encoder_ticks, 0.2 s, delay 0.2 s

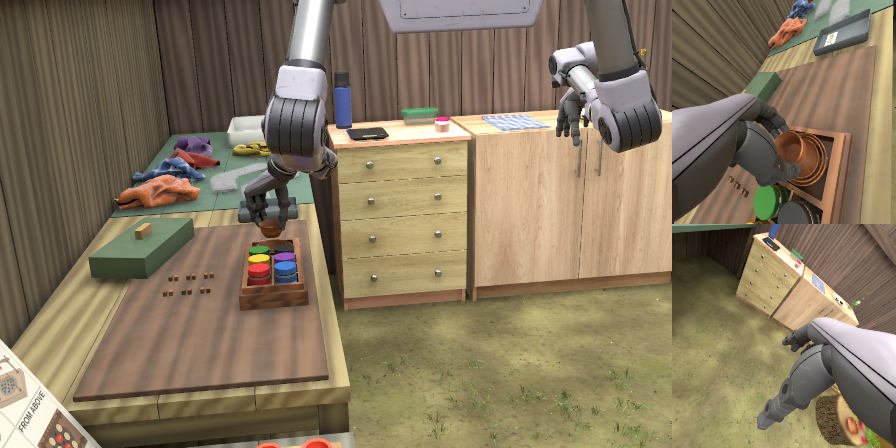R joints -9 16 120 11 -74 9, 430 -330 245, 0 0 -100, 100 0 0, 96, tips 15 -12 123, 26 105 124, 5 106 125, -16 106 122, -40 102 103. L joints -39 10 112 -30 -56 73, 224 389 119, 0 0 -100, -61 -79 0, 46, tips 15 -17 124, 23 -77 125, 5 -78 125, -12 -43 56, -28 -40 51. Torso joints 661. Base. Camera -1271 166 600, 95 5 -31, 3 -100 -5
1950,2232,3419,2179,1206,2146,96,15,-12,123,26,105,124,5,106,125,-16,106,122,-40,102,103,1601,2157,3319,1712,1415,2879,46,15,-17,124,23,-77,125,5,-78,125,-12,-43,56,-28,-40,51,661,0,0,2048

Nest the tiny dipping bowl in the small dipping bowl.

1951,2232,3419,2179,1206,2146,96,15,-12,123,26,105,124,5,106,125,-16,106,122,-40,102,103,1608,2156,3299,1715,1426,2875,31,19,-52,114,22,-59,121,5,-60,120,-12,-43,56,-27,-39,51,661,0,0,2048
